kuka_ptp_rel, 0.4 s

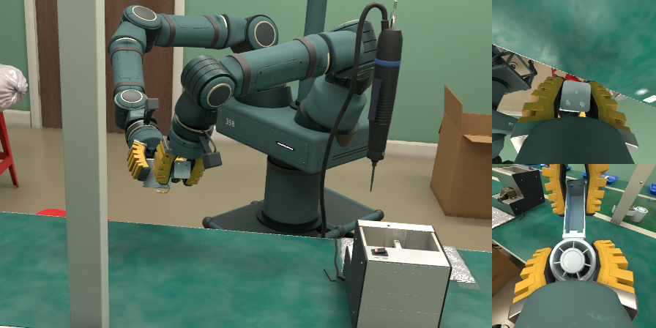R joints 7 78 46 76 15 13 73, 663 222 124, 26 90 -34, 96 -19 22, 51. L joints 34 58 49 57 139 -77 74, 686 301 154, 4 -34 -94, 93 -33 16, 27. Torso joints 7. Camera 1327 1143 615, -64 -67 -38, -74 67 7

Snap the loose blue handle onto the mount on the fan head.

R: GRIP(41.8)
L: PTP_REL {A1 -0.05, A2 0.08, A3 0.00, A4 -0.63, A5 0.03, A6 -0.42, A7 -0.36}
L: GRIP(4.4)
